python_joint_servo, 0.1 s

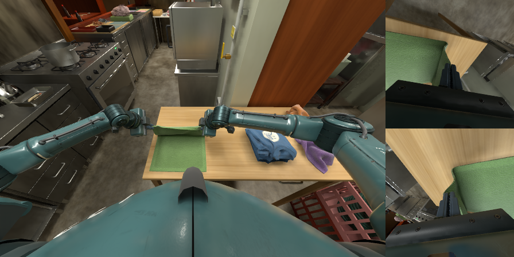R joints 68 30 -91 98 43 -59 -7, 535 -52 929, 50 22 -84, -86 13 -48, 4. L joints 49 52 -64 105 50 -58 -33, 529 207 940, 51 -23 -83, 86 13 49, 3. Torso joints 484. Base. Head 0 49. Camera 107 0 1409, 66 0 -75, 0 -100 0
right.servo_j([1.194, 0.526, -1.589, 1.704, 0.744, -1.033, -0.121])
right.gripper.move(0.004)
left.servo_j([0.850, 0.914, -1.119, 1.838, 0.865, -1.005, -0.583])
left.gripper.move(0.003)
torso.move(0.484)
base.move(0.000, 0.000, 0.000)
head.move(0.001, 0.851)

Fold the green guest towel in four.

right.servo_j([1.160, 0.549, -1.598, 1.785, 0.647, -1.063, -0.042])
right.gripper.move(0.002)
left.servo_j([0.795, 0.959, -1.120, 1.922, 0.787, -0.981, -0.519])
left.gripper.move(0.000)
head.move(0.002, 0.851)
